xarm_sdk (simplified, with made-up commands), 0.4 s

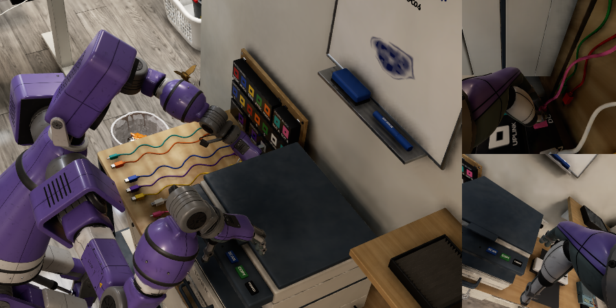R 341 -481 459, 0 0 -100, 100 0 0, 96, tips 15 -12 123, 21 106 124, 4 106 125, -13 107 122. L 687 48 89, 70 7 -71, -10 100 0, 2, tips 15 -33 124, 16 -56 126, 7 -45 64, -10 -43 56. Base. Camera -61 -1308 1675, 30 64 -71, 92 -38 4
right.set_servo_cartesian([340.9, -481.3, 459.1, -179.9, 0.0, 90.0])
right.set_gripper_position(850)
right.move_thumb(14.9, -12.0, 123.1)
right.move_index(21.1, 105.6, 124.2)
right.move_middle(3.9, 106.3, 125.3)
right.move_ring(-12.5, 106.7, 121.6)
left.set_servo_cartesian([686.5, 47.6, 88.5, -179.9, 44.6, -174.4])
left.set_gripper_position(18)
left.move_thumb(14.6, -33.1, 124.4)
left.move_index(16.0, -55.9, 125.6)
left.move_middle(6.7, -44.5, 63.7)
left.move_ring(-10.0, -42.6, 56.1)
base.move(0.0, 0.0, 0.0)

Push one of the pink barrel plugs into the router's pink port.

right.set_servo_cartesian([341.0, -481.3, 459.0, -179.9, -0.1, 90.0])
left.set_servo_cartesian([696.4, 50.7, 85.5, -179.9, 44.6, -174.8])
left.set_gripper_position(0)
left.move_thumb(15.9, -46.7, 120.4)
left.move_index(18.0, -42.1, 120.5)
left.move_middle(6.7, -44.5, 63.5)
left.move_ring(-10.0, -42.7, 56.0)
base.move(0.3, 0.0, 0.0)
